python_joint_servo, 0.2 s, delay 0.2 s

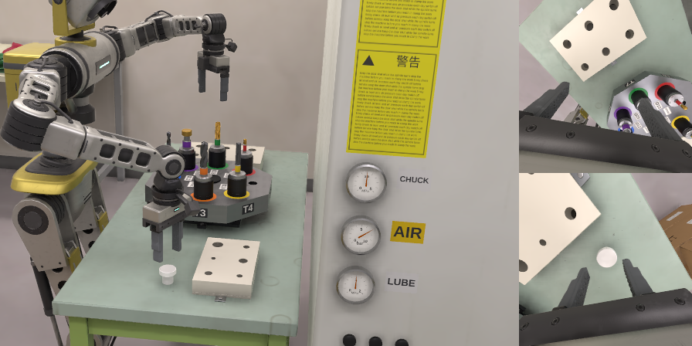R joints 87 77 -110 110 -98 70 -119, 365 -369 78, -1 0 -100, -44 -90 0, 54. L joints 104 77 -91 122 -80 100 -91, 346 316 267, 0 0 -100, 68 -73 0, 110. Torso joints 468. Base. Camera 668 -1637 767, -8 93 -36, 99 10 5
right.servo_j([1.524, 1.342, -1.915, 1.925, -1.716, 1.215, -2.078])
right.gripper.move(0.054)
left.servo_j([1.823, 1.338, -1.581, 2.132, -1.397, 1.737, -1.587])
left.gripper.move(0.110)
torso.move(0.468)
base.move(0.000, 0.000, 0.000)

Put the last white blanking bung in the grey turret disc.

right.servo_j([1.520, 1.345, -1.914, 1.913, -1.719, 1.210, -2.091])
